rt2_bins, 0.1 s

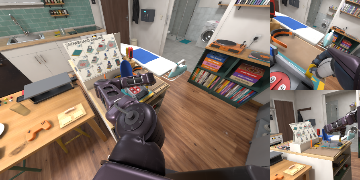R 77 -641 112, 27 -23 -94, -54 -84 5, 0, tips 15 34 104, 19 45 105, 6 44 105, -9 36 47, -18 35 43. Base. Head -78 46. Camera 67 -74 612, 14 -68 -72, -98 -20 0

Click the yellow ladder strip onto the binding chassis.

0 128 127 132 128 128 128 255 128 128 128 128 128 128 128 128 128 128 128 128 128 128 128 128 128 128 128 128
